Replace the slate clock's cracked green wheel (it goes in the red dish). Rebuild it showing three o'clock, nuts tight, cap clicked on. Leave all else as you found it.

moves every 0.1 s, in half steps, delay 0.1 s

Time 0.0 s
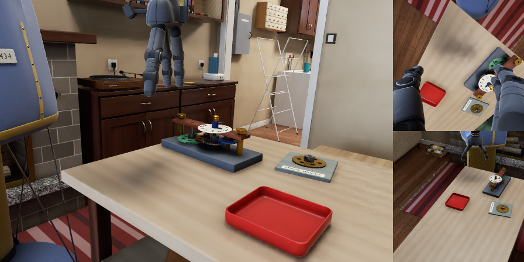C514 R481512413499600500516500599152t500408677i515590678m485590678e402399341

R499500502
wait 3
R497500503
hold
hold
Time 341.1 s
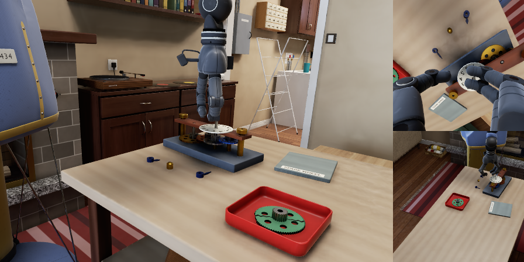C514 R507535433500600500476500597028t500474658i515525660m485524660e432410363

R456512499498400499500
R455512501498400499500
R455514501499400502500e480476502
R456514499499400502500e479472505
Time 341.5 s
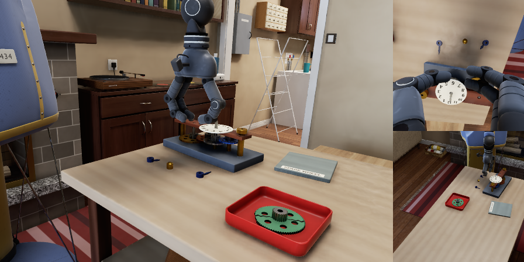C514 R497538432500600500415500553028t500474658i515525660m485524660e427404363

R455516501500400500500e480474503
R455516501500400500500e480478502
R455518501498402499500e482480502
R455520501498402499500e484482503
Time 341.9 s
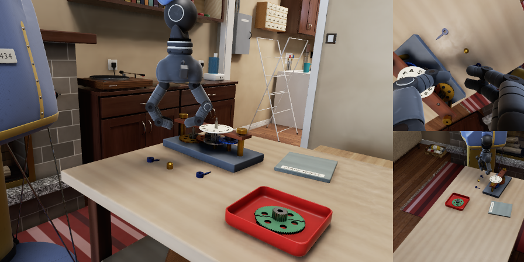C514 R488542432500600500402500478028t500474658i515525660m485524660e423398364

R456522499500400500500e484482503
R456524499499400502500e486484504
R456524499500400500500e488488504
R458530500500400500500e492490504
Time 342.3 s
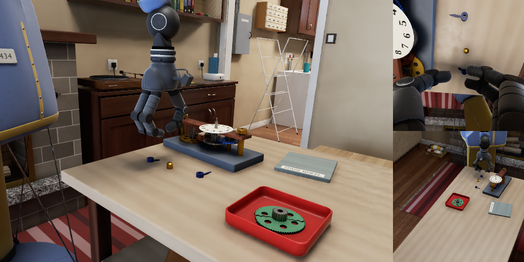C514 R478547431500600500446500416028t500474658i515525660m485524660e420394365

R457536502500402500500e499496504
R466538501500424500500e507516487
R478534501500454500500e513536469
R487522500500478500500e510532472
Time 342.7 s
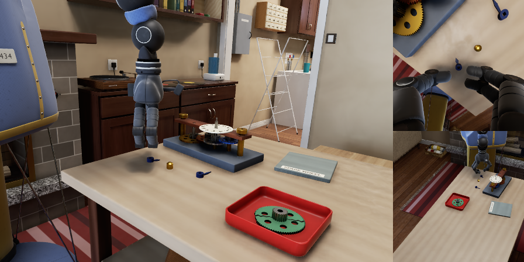C514 R470554431500600500507500400028t500474658i515525660m485524660e420394366

R496508501e502512488
Re499502497
hold
Rt500502501i500498501m500498500
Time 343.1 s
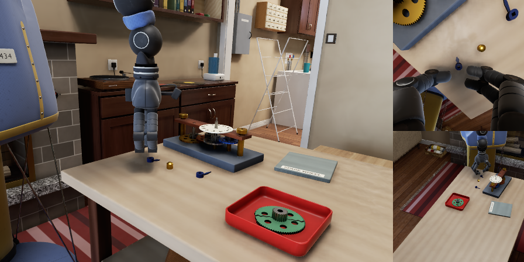C514 R469556431500600501513500401028t500474658i515525660m485524660e422398363

R501502503500498500500t500501500i500499500m500498499e499508491
R503506503t500501500i500499500e503518484
R502510505t500502499i500498499m500498499e509526482
R501516504t500501500i500499500m500499500e512530479
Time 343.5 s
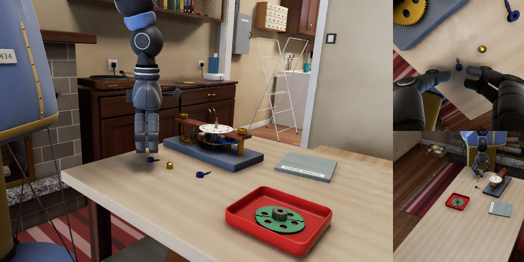C514 R470557431500600501514501401025t500475658i515523660m485522660e423400361

R499522502t500502500i500498500m500499500e514540473
R499526502t500501501e518550468
R499524502t500502500m500499500e515548469
R497518501t500500501m500500501e509538475
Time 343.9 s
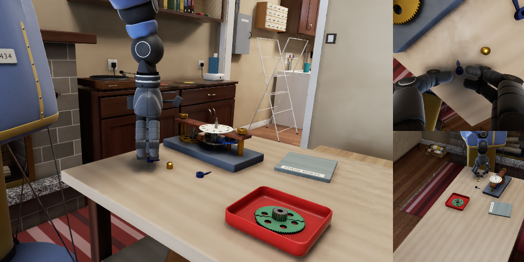C514 R470562432500600501513501401022t500477659i515521660m485521660e427409356

R497510503t500499500e503520486
Rt500499500e499506496
hold
hold
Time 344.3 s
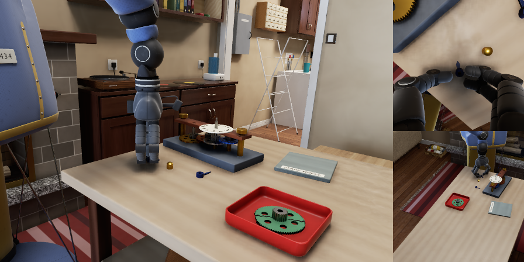C514 R470563432500600500514500401022t500477659i515521660m485521660e428414353

Rt500503500i500498501m500497500
Rt500505500i500496501m500494500
Rt500505500i500495500
Rt500504500i500494500m500494500
Rt500503500i500494500m500494500
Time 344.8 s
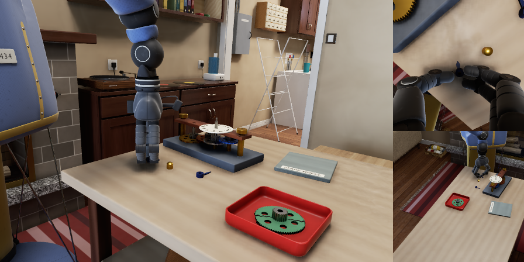C514 R470563432500600500513500401014t500481659i515518660m485517661e428414353

Rt500503500i500495500m500494500
Rt500501500i500499500m500494500
Rt500500499i500498499m500499499
Rt500502498i500497498m500499499
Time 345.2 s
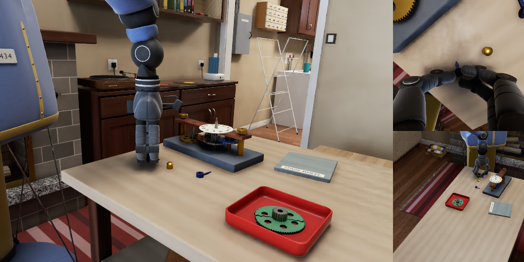C514 R470563432500600500514500401007t500483659i515514661m485510661e428414353

Rt500504497i500495497m500499498
Rt500504498
Rt500505498i500494497m500498499
hold
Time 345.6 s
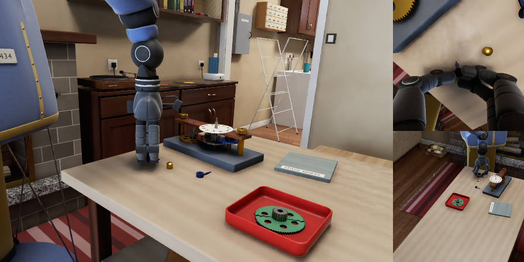C514 R470563432500600501514500401006t500483658i515514661m485509659e428414353

R499498502e495506490
R499496502t500504498e495514483
R498492499e494514481
R497486501e492512480
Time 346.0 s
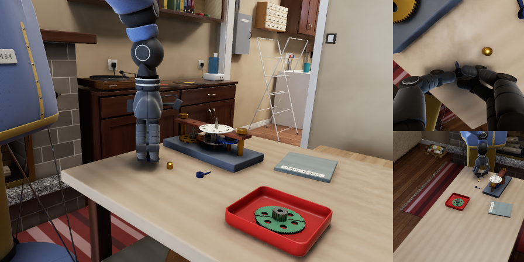C514 R470563432500600501514501401005t500483659i515515661m485507658e428416352

R499488502e494506487
R499496502e497504497
hold
hold
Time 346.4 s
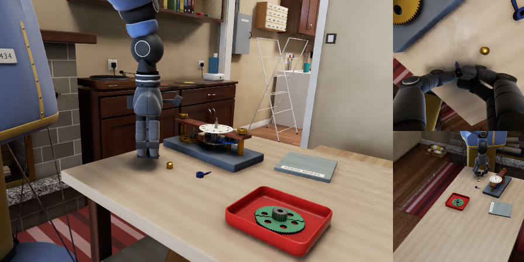C514 R470561432500600501514501401005t500483659i515515661m485507658e428418349

hold
hold
R501494503500502500500e496504492
R507484505500508500500e496512486
R516476508500516500500e499518485
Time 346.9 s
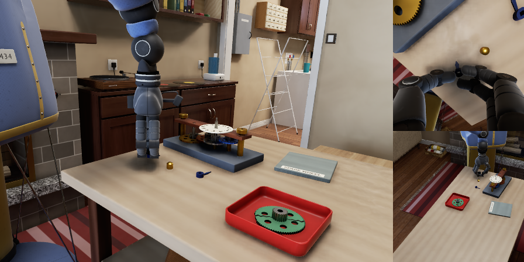C514 R470560432500600500513500401005t500483659i515515661m485507658e428418349

R529468513500524500500e503508499
R550454522500540500500
R567442528498554499500
R576438531500562500500
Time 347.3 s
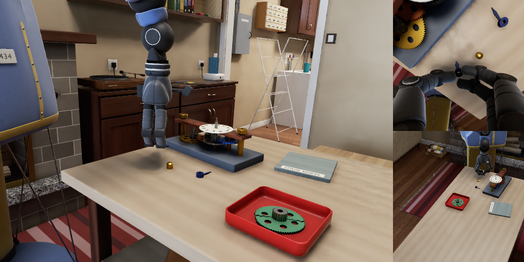C514 R476554433500600501498501400005t500483659i515515661m485507658e429419349

R580442533500566500500
R580444531500568500500e522484546
R582448533500568500500
R578456532498564499500e525484556
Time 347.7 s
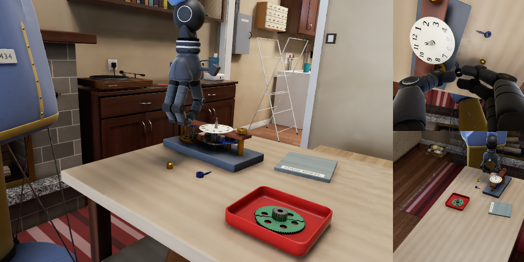C514 R496539441500600500445500417005t500483659i515515661m485507658e433416358

R570468529499558497500e523486555
R551486523499544497500e519498536
R528506512501526498500
R511510504501510498500
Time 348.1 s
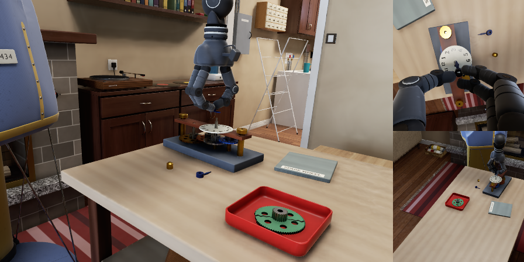C514 R511532446500600500415499448005t500483659i515515661m485507658e439414370

hold
hold
hold
R500502500
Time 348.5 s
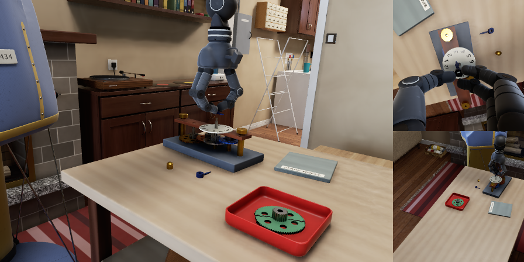C514 R513533447500600500412500452005t500483659i515515661m485507658e440416370

R501504498500502500500
R501506498
R500508500
R499510502
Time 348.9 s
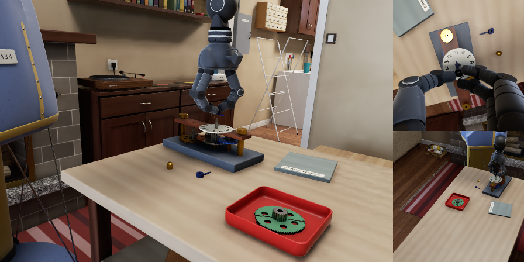C514 R513533446500600500412500452005t500483659i515515661m485507658e440416370

R497512501
R497514501
R499514502
R499514502
